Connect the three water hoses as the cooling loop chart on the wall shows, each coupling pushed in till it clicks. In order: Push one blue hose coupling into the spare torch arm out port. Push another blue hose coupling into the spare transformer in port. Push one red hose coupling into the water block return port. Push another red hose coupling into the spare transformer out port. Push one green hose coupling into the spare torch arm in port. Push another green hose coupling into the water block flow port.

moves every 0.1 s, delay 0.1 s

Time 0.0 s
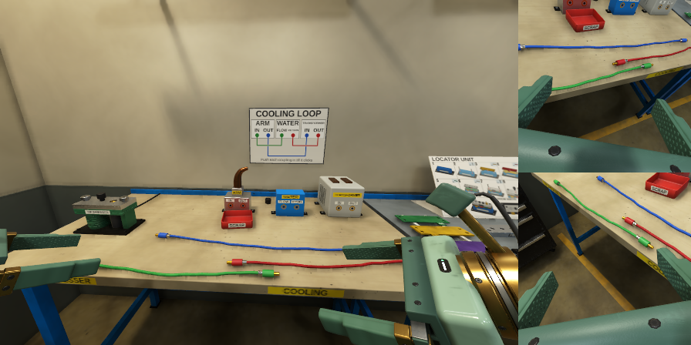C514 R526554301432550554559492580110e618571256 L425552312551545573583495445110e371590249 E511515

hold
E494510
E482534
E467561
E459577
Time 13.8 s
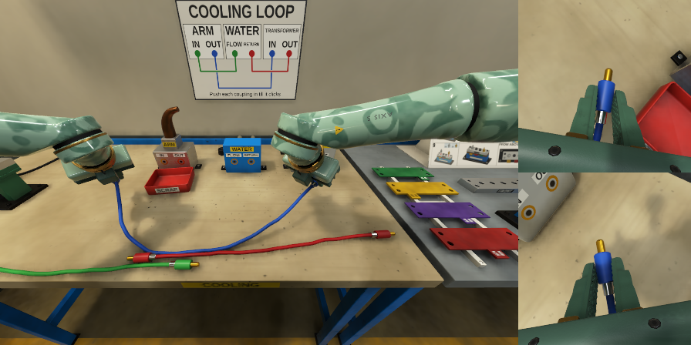C535 R539575345540579546576499435017e581513291 L399574349461576552580500560017e384506264 E500535

R499500517501482501500 L529499509500517499500
R499500517501482501500 L529499509500517499500
R498501517500482500500 L529500509501517499500
R499502517500483500500 L528501509501517499500
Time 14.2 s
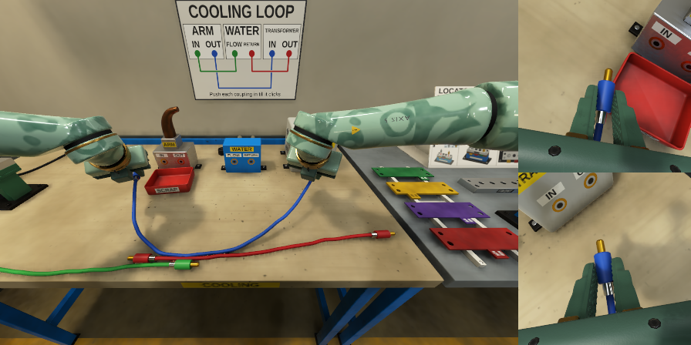C535 R539575352526579555591499459017e587516291 L412575353475576561593500537017e385507266 E500535

R499501517501483500500 L528500510500517499500
R499501516501482501500 L527501512500517500500
R500502516500482501500 L525502514501517500500
R500503515500484500500 L520504517501515499500
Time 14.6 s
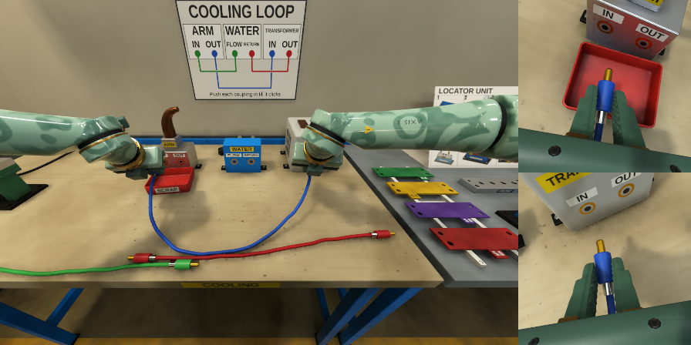C535 R538576359512579560598499481017e592520290 L422575358490576565599501515017e386508269 E500535

R499503514501487500500 L515505519500512499500
R499503513500491501500 L509505518500507499500
R500504513500494501500 L504505515
R500503510 L501504511
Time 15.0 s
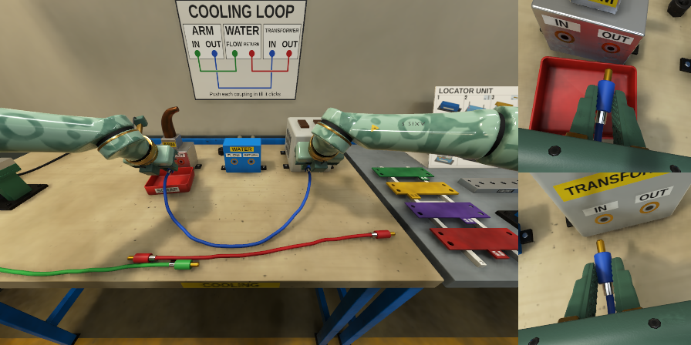C535 R538578366501579561600500499017e595524290 L428578366500576565600500501017e389511274 E500535

R499501506 L500501507
R500500502
hold
R500499499
hold
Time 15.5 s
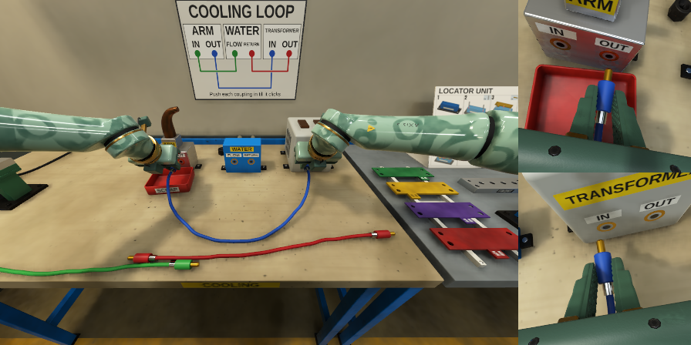C535 R538579368500579561600500500017e594526290 L428579369500576566600499501017e391512276 E500535

hold
L500500499500501500500
R501501501 L500501501
R504506504 L499503504
R505509506 L499505506
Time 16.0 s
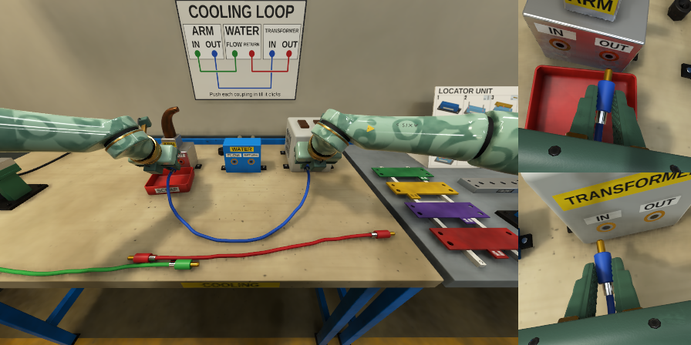C535 R539580369500579561600500500017e594526291 L428579369501576565600499500017e391513276 E500535

R506509507 L500506507
R504506507 L500504507
R502502506 L500501506
R500500505 L500500505
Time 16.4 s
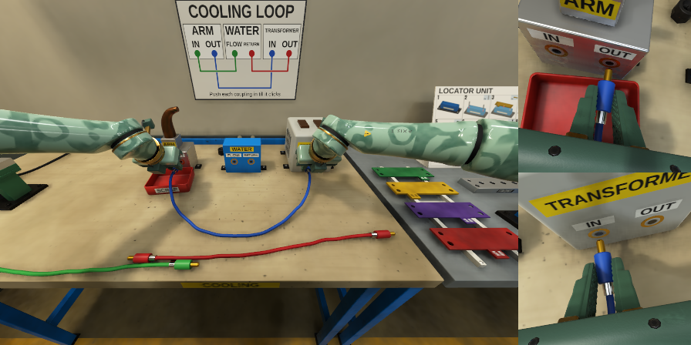C535 R541583372500579561600500500017e594529291 L428582373501576565600499500017e392515279 E500535

R500499505 L499499505
R500499506 L500499506501501500500
R500499508 L500499508
R500499510 L500500510
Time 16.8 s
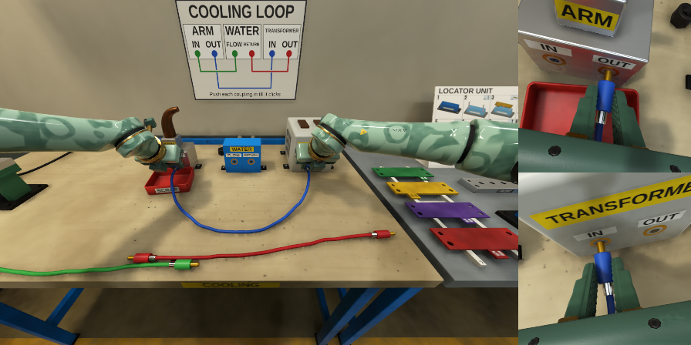C535 R541583375500579561600500500017e593530292 L428581375501575566600500499017e393515280 E500535

R500500512 L501500513500500500500
R499500514 L501500514
R499500516 L501500516
R499500517 L500500517
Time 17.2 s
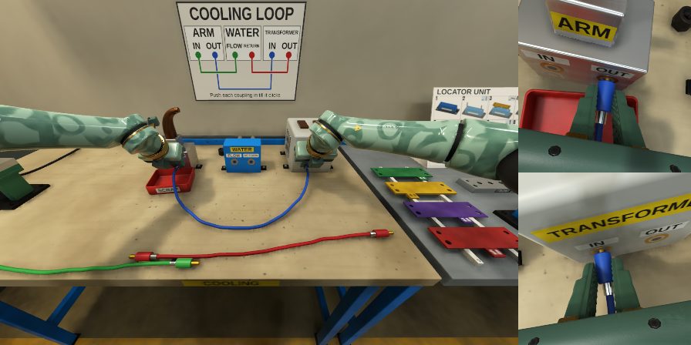C534 R541583379501580560600500499017e590531295 L428581379500577564600500500017e396517284 E500535

L500500513
R500500508 L500500509
R500500501 L500500501
R500500497 L500500497
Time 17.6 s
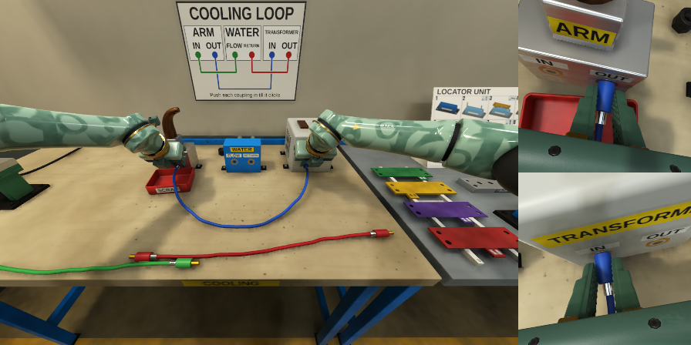C535 R541583379501580560600500500017e589531295 L428582379500577564600500500017e396517284 E500535

R500499497
L501499498
hold
hold
R500499499500500500519 L500499499500500500519
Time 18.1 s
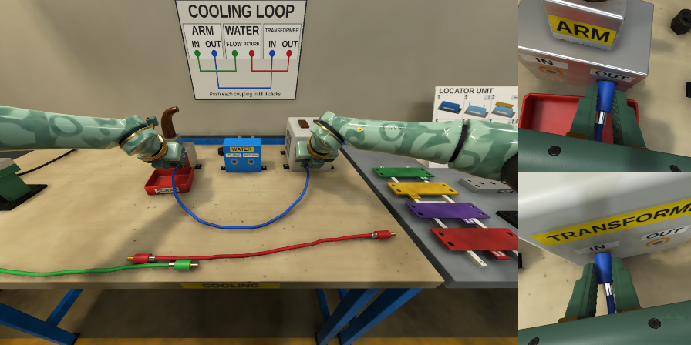C535 R541583377500579561600500500017e591530293 L428581378501575566600500499017e395516282 E500535

R500498499 L500498499e498503500
R500491494 L500490494e492502495
R501483488 L501483487e488497489
R505478480500504500500 L501477477500495500500e491487486
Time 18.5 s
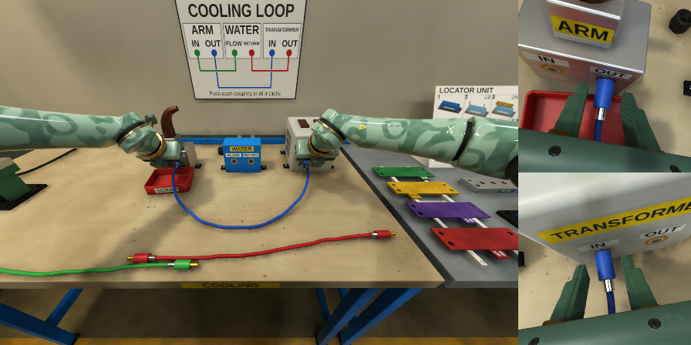C535 R541579375500579561600500500036e593528292 L428578375501575566600500500036e392515279 E500535

R508480473500509500503 L502479469499490500504e494484486
R510485473500514500500 L503485468499486500500e497485488
R510492476499516500503 L503492470499483500500e500489493
R510495477499517499500 L503495472499482500500e504490497
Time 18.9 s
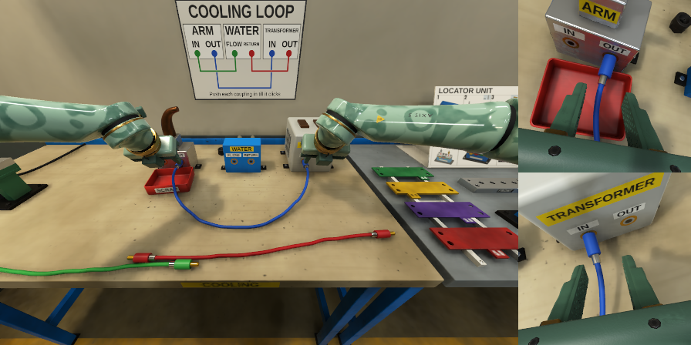C535 R544573365509579561599500485042e596523289 L429571364490576565599499516040e390510275 E500535

R510496476500518499500 L504497471499482500505e507490499
R510498476500518500500 L504498470499482500500e506494501
R511499476499518500505 L504500470499482500500e507496503
R512500476499518500500 L504501470499482500500e508497505
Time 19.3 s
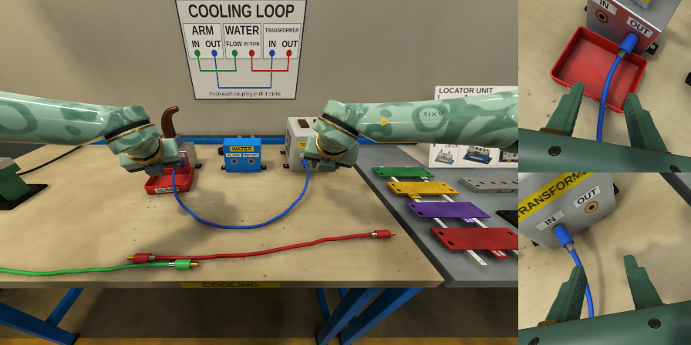C535 R549572354526579556590500457047e595516287 L431570349473576558590498545045e393506274 E500535

R512501476499517500503 L505501470499482500505e509498506
R511501476500517500500 L505503470498481500500e512496507
R511503476500518499500 L504504470498481500500e511497507
R512503477499518499500 L504503471499482500500e512497507
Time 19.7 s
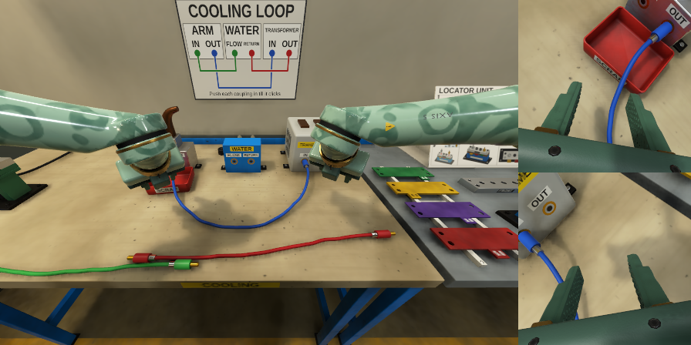C535 R553573345538579548578501437050e595514286 L433571338460577549576498565050e396505276 E500535

R511502477499518500505 L504503470499482500505e511500508
R512502477500518500500 L505503470498481500500e509501508
R512503476500517500500 L505503471498482499500e507506509
R512503476499517500500 L505503471499482499500e503514511
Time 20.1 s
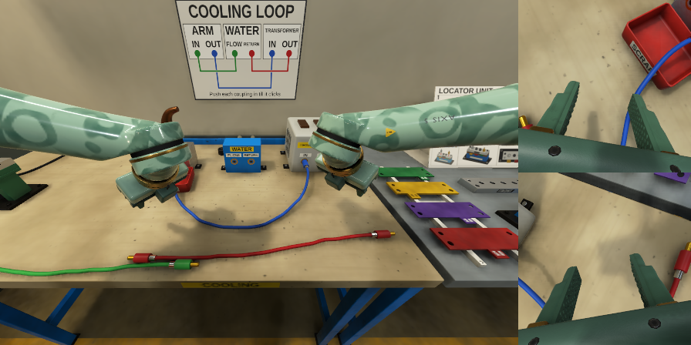C535 R559574334550579535556501417055e594512285 L435573324449579534553498585055e400506280 E500535

R511502477499518500505 L504503470499481500505e502517512
R511502477499518500500 L504503470499481500500e503518512
R512503477500517500500 L505503471499482500500e502520512
R511503477500516500500 L505503471498483500500e502519511
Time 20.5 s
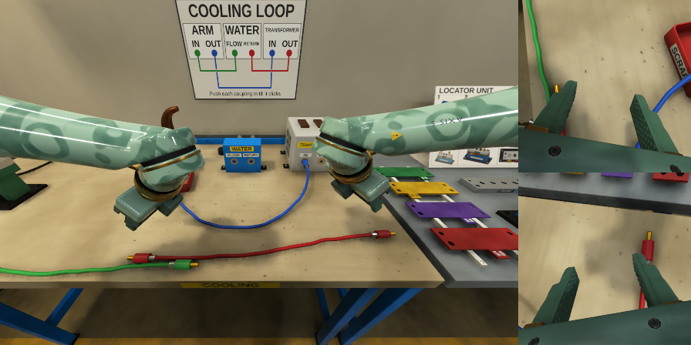C535 R563575325557580522535500406060e595511284 L437574313443579521531498595060e401512283 E500535

R510502479499516500504 L504503472498483499504e502517509
R509502482499514500500 L504503476499485500500e501516507
R508502485500511499500 L503503481499488500500e502513506
R505500488500508499500 L502501485499491500500e501510504
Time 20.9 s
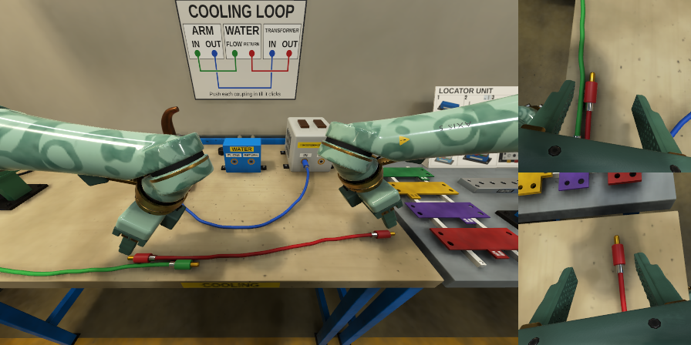C535 R567577317560580509514500401064e597513283 L439576302441580506509499600064e401520287 E500535

R503501492499505500500 L501501489499494500500
L501500495500497500500
R501499498500501500500
hold
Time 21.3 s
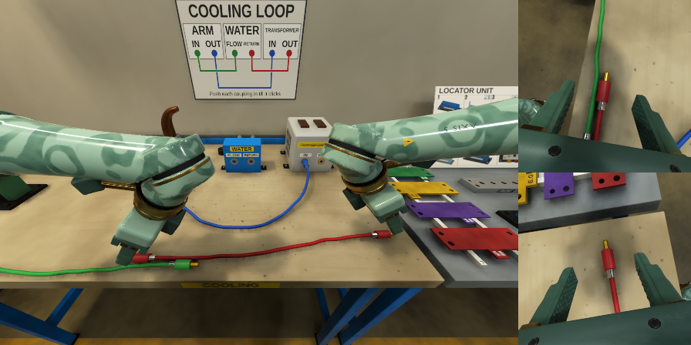C535 R569577314561579504507500400064e598512283 L440576298441580501501500600064e401522288 E500535

R500500500
hold
hold
R501502499500500500495 L498506500500499500484
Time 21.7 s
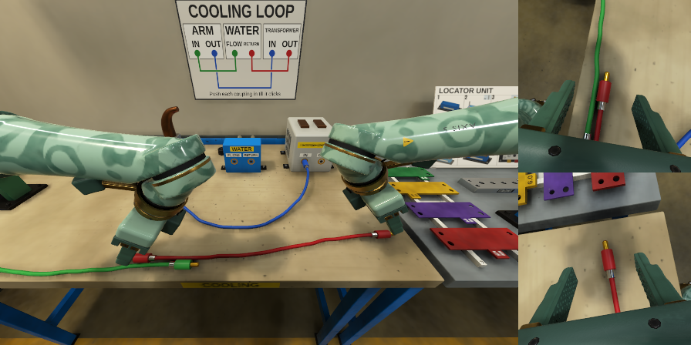C535 R569577314561579504507500400064e598512283 L440576298441580501501500600064e401522288 E500535

R503506500500500500485 L496513501500499500463
R504509500 L494518502e496507500
R505510500500500500489 L493521502500499500500e497507500
R505512500 L494520501e496507500
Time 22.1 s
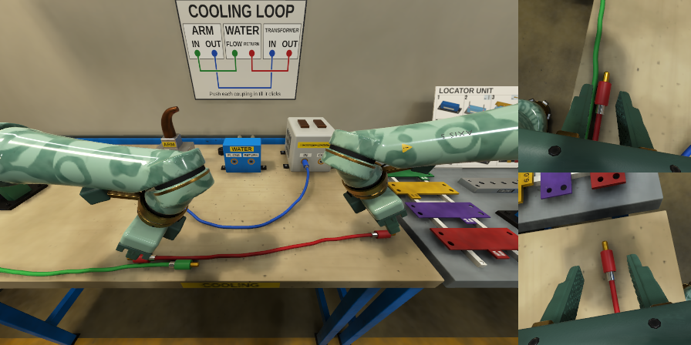C535 R570580314561579504507500400038e599514283 L438582299440580500500500600027e400525289 E500535

R505514500500500500494 L495517500e497507500
R505513500 L497513500e497504500
R504513499501501500500 L498509500e498503500
R504512500 L499505502
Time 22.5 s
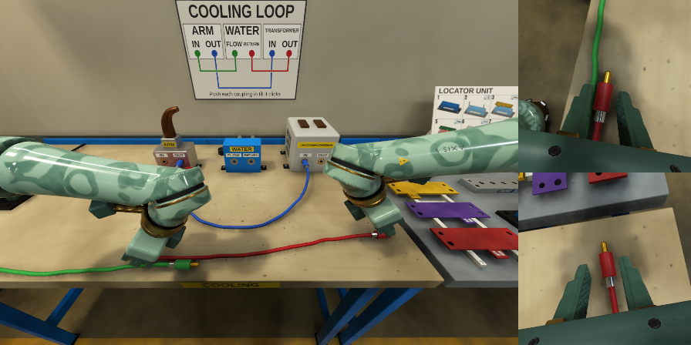C535 R572587314561579504506500400032e601519284 L435590300440580500499500600027e399528289 E500535

R503511500500500501500 L500502505e501496500
R502510499 L500501507e502494500
R502508499 L500500508e504496501
R501507500 L500501506e503498501
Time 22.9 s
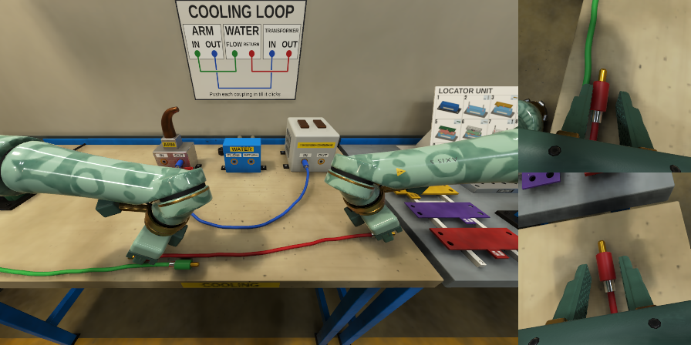C535 R574591314560580504506500400032e602521285 L435591302440580499499500600027e400527289 E500535

R501505500 L500502503e501497500
R501503499 L500502500
R500503499 L500503499
R500502500 L500503500
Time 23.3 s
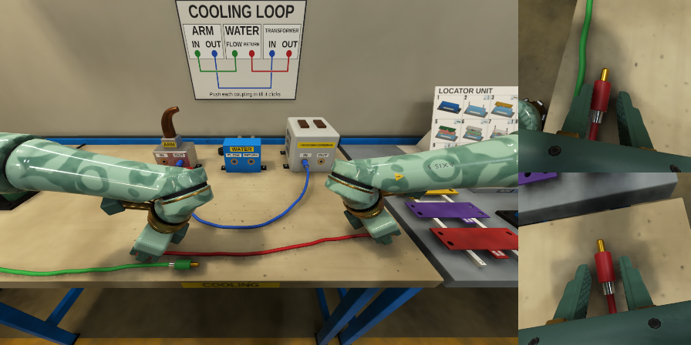C535 R574594314560580504506500400032e602523285 L435592304440580500499500600027e401526289 E500535

hold
hold
R500499499500500500468 L500499499500500500473
hold
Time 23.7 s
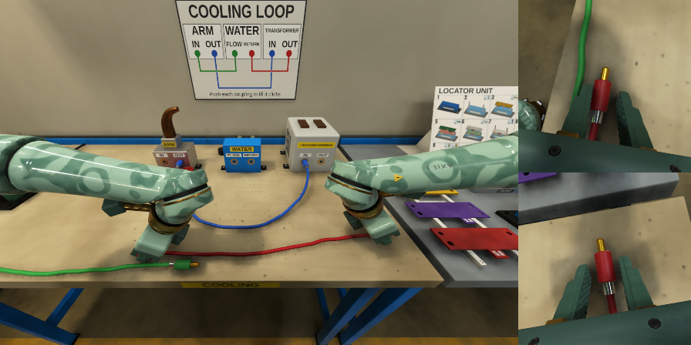C535 R574594314560580504506500400031e602524285 L435592304440580500499500600026e401527289 E500535

hold
hold
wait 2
R497489501500499500500 L500489501500502500500
R493478502500497500500 L499479502500504500500e499478493
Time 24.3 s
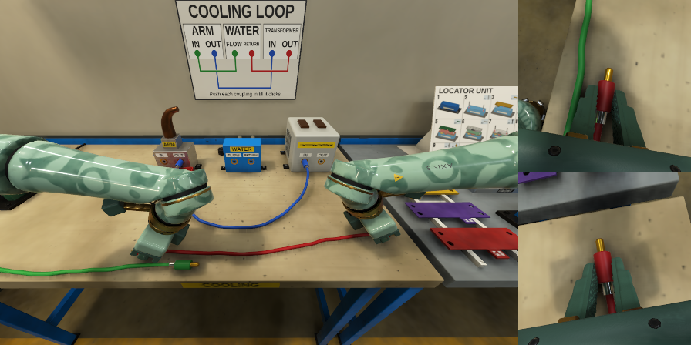C535 R574593314560580504507500400017e602523285 L435592304440580500500500600017e401527289 E500535

R489473503500492500500 L498476502500509500500
R485472505500487499500 L498477503500515500500
R482472507500484499500 L497477505500517500500
R479472508500482500500 L496476507500518500500
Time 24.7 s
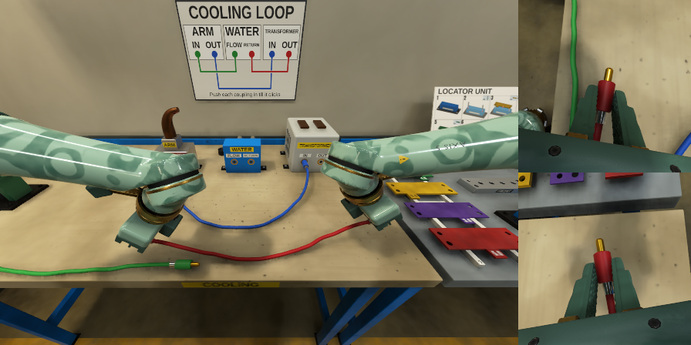C535 R567581317559579515525500403017e598514284 L434581306442580512520500598017e399515284 E500535

R477474508500482500500 L496476507500518500500
R475477509500483500500 L497476507500518500500
R473479511500483500500 L496477508500519500500e485490482
R473481511500482500500 L495477509500518500500
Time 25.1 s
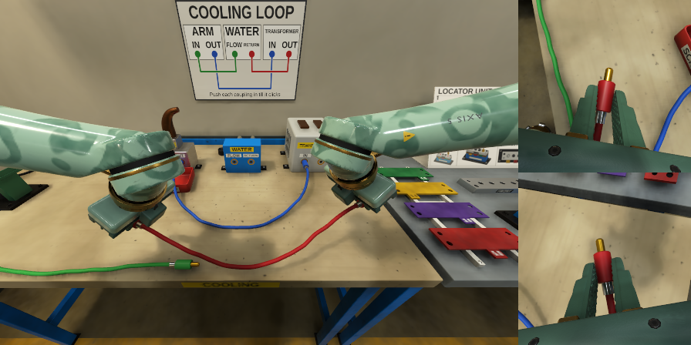C535 R556570322553579530550499413017e593507283 L433570309447580528547500588017e394508277 E500535

R474482510501483500500 L495479509500517500500
R477483508501485500500 L496480508501516500500
R481486507500488500500 L497484507501513499500
R485490506500491501500 L498488506500510499500
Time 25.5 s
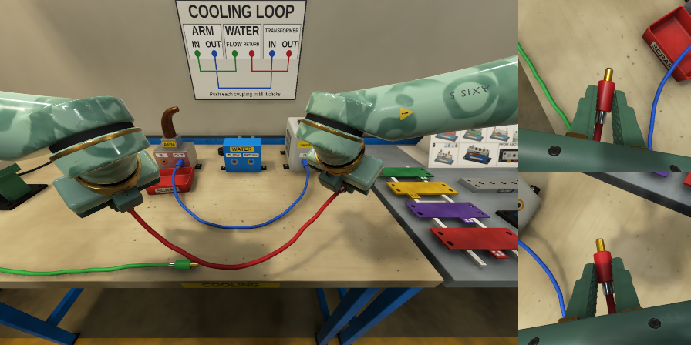C535 R547563325546579540567500426017e589504283 L431562313455580539565500576017e389506270 E500535

R492495503500495501500 L499493503
R498498500500498500500
hold
hold
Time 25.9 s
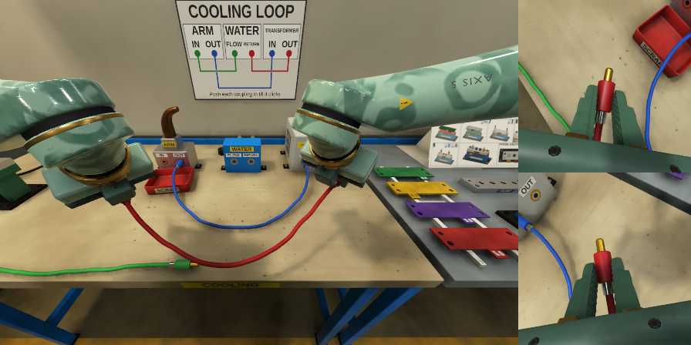C535 R544561326543579543572500430017e588503283 L430560314458581541570500572017e386506267 E500535

L499500500500501500500
hold
B501497500
B503488500
